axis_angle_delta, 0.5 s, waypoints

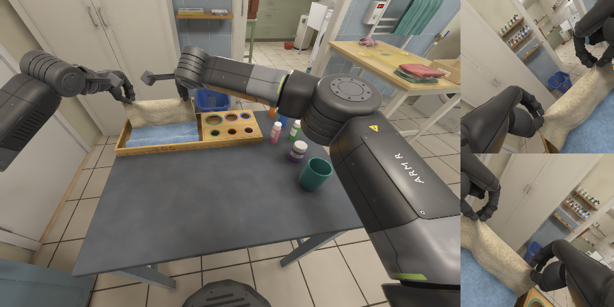R 729 54 139, 31 7 -95, 93 20 32, 2, tips 16 40 123, 24 58 125, 6 56 125, -10 43 56, -22 42 51. L 727 237 139, 32 -6 -94, -92 19 -33, 0, tips 16 -41 123, 23 -55 125, 6 -55 124, -10 -43 56, -22 -42 51. Base. Head -9 37. Camera 173 -12 446, 66 -12 -74, -15 -99 3

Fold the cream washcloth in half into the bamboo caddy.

right position: -5.7 -0.1 -5.9; rotation: -0.23 0.97 -0.01 9.1; gripper: 0.0; thumb: 0.1 1.3 -0.5; index: -0.2 -0.8 -0.3; middle: 0.0 -0.7 -0.3; ring: 0.0 0.0 0.0; little: 0.1 -0.1 0.1
left position: -5.6 -0.1 -5.9; rotation: 0.19 0.98 0.01 9.4; thumb: 0.0 -1.1 -0.4; index: -0.1 0.8 -0.3; middle: 0.0 0.5 -0.3; ring: 0.0 0.0 0.0; little: 0.1 0.1 0.1
base: 0.0 0.0 0.0
